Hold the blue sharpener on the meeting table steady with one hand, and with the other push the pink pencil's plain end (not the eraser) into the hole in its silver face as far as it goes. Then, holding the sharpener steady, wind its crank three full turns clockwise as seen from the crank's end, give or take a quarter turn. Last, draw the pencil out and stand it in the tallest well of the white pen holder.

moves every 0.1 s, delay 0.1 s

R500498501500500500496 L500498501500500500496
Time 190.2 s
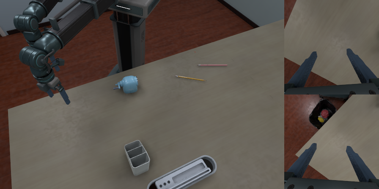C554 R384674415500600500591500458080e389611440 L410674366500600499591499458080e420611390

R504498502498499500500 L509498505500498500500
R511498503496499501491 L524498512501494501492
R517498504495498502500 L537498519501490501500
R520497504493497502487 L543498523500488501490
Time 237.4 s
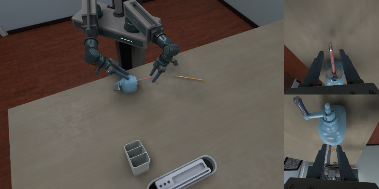C554 R479713434571570505493500600026e431669456 L516728443464593499524509403041e526669465

R499503501500500503500
R499503501500500503500 L499498501
R499502501
R500501501500500501500
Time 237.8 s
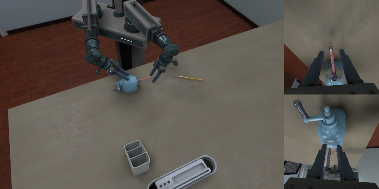C554 R479715434568573505493500600026e432669456 L516728443463593499524509403041e526669465

hold
hold
R499499501499500500500 L499499501500500500460
L499499501500500500460
L500499501500500500460
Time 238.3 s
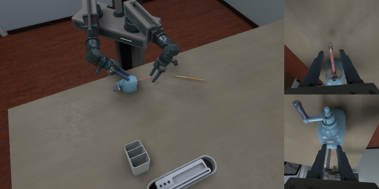C554 R479716434568573504493500600026e432669457 L516728443463593500524509403041e526669465

hold
hold
L499499501500500500465
hold
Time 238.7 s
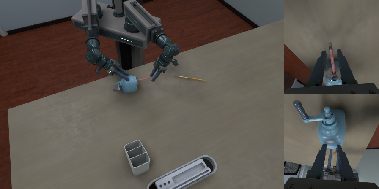C554 R479716434568573504493500600026e432669457 L516728443463593500524509403013e526669465

hold
L500499501
L505499502
L512499504
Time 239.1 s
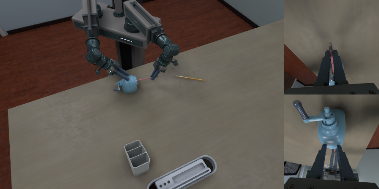C554 R479716434568573504493500600026e432669457 L517728443463593500524509403007e527669465

L518499505
L521499506
L522499506
L522499506
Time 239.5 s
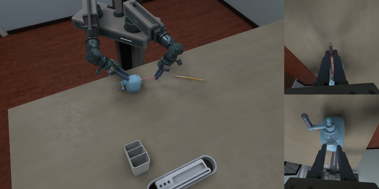C554 R479716434568573504493500600026e432669457 L525728445463593500524509403007e534669466

L522499506499500500500
R499498501 L522499506500500499500
R498494500500500497500 L519501505502501497500
R496490499500501494500 L516503501503501494500
